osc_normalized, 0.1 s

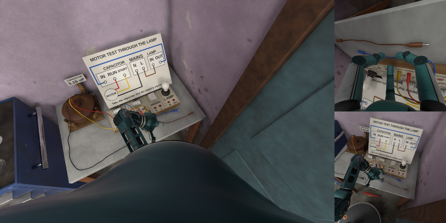R 454 106 54, 44 -15 -89, 17 98 -8, 31, tips 0 -23 153, 21 12 152, -21 12 152. Camera 96 5 818, 49 4 -87, 8 -100 0

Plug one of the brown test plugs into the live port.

[-0.007, -0.004, -0.001, 0.155, -0.045, -0.128, 0.59, 0.000, 0.000, 0.000, 0.000, 0.000, 0.000, 0.000, 0.000, 0.000]
